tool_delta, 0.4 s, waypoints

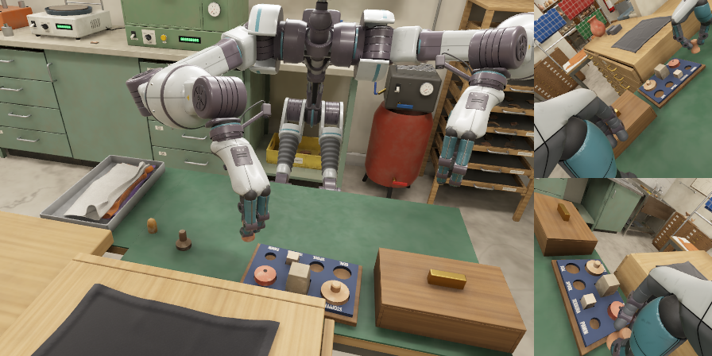R -21 476 599, 0 100 -1, 38 0 -93, 12, tips 22 39 153, 30 71 154, 5 72 155. L 390 388 678, 1 100 0, 47 0 88, 49, tips 21 -23 153, 30 -93 155, 6 -93 155. Camera 576, 1 53 85, 100 -3 0

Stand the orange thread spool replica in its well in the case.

R598564501500500494488t500506499i500496499m500497499 L500500500500500500501t500500500i500500500m500500500
